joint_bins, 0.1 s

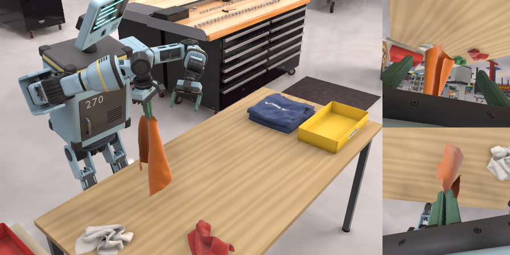R joints 124 16 -91 68 -69 100 35, 519 -78 429, 1 7 -100, 32 -94 -7, 3. L joints 85 81 -70 129 110 -50 -26, 388 233 297, 30 -68 -67, 91 40 0, 110. Torso joints 503. Base. Camera 1553 -888 1138, -61 61 -51, 72 70 -2

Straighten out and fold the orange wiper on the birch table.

128 126 125 127 128 128 141 12 128 128 128 128 128 128 128 255 128 128 128 128
